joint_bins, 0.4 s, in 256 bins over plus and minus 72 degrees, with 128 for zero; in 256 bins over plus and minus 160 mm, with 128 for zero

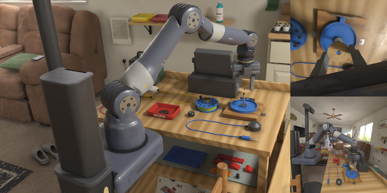R joints 27 56 53 0 70 -57, 589 -268 117, 0 0 -100, 50 -86 0, 49. Torso joints 552. Base. Camera -747 -672 751, 74 52 -43, 54 -84 -9

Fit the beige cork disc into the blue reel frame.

128 130 129 128 125 128 108 128 128 128 128
